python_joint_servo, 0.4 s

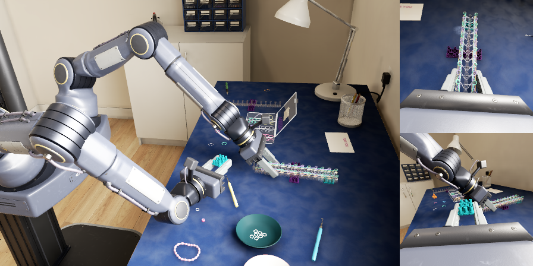R joints 14 68 8 84 89 61 21, 603 -15 93, 39 92 0, 92 -39 0, 27. L joints -18 72 -19 65 136 -9 49, 744 80 17, 67 -4 -75, -6 -100 0, 41. Torso joints 457. Camera 762 -805 662, -23 83 -50, 97 23 -6
right.servo_j([0.252, 1.188, 0.137, 1.469, 1.554, 1.072, 0.370])
right.gripper.move(0.027)
left.servo_j([-0.319, 1.256, -0.331, 1.128, 2.368, -0.163, 0.851])
left.gripper.move(0.041)
torso.move(0.457)

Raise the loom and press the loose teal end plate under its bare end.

right.servo_j([0.252, 1.187, 0.137, 1.471, 1.554, 1.072, 0.370])
right.gripper.move(0.000)
left.servo_j([-0.323, 1.090, -0.225, 1.207, 2.394, -0.251, 0.706])
left.gripper.move(0.031)
